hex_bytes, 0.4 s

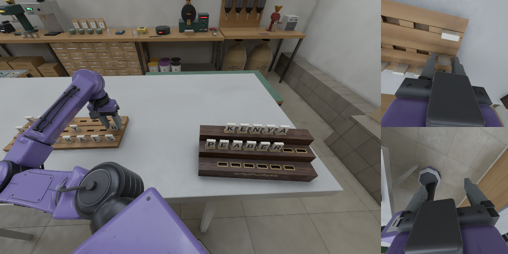R 636 169 -180, 0 100 0, 58 0 -82, 94. L -347 453 451, 0 100 0, 100 0 4, 42. Base. Head 45 46. Camera 1555, 0 72 69, 100 0 0

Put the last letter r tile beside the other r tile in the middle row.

8008008008008008000008008007D0800800800DAB800800800800800
